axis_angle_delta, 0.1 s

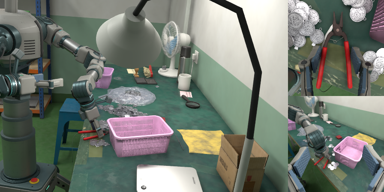R 350 -389 321, 53 85 -7, 85 -52 10, 96. L 443 -126 16, 27 20 -94, 57 -82 -1, 58. Camera 743 -1321 643, -9 94 -34, 99 12 8

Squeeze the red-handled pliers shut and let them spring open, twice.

right position: 0.0 0.0 0.0; rotation: -0.69 -0.72 -0.06 0.1
left position: 0.0 0.0 0.1; rotation: -0.66 -0.75 0.01 0.3; gripper: 4.8
